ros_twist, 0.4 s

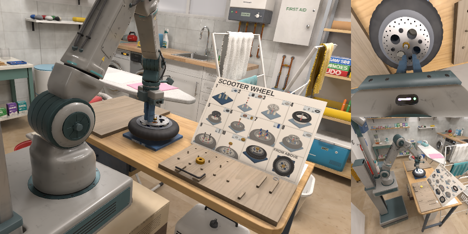R 505 72 97, 0 0 -100, -30 -95 0, 15. Base. Camera -304 -491 482, 82 45 -35, 51 -85 10

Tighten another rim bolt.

twist: {linear: {x: 0.000, y: -0.001, z: 0.000}, angular: {x: 0.02, y: 0.01, z: 1.09}}
gripper: {position: 0.015}
cmd_vel: {linear: {x: 0.000, y: 0.000}, angular: {z: 0.000}}
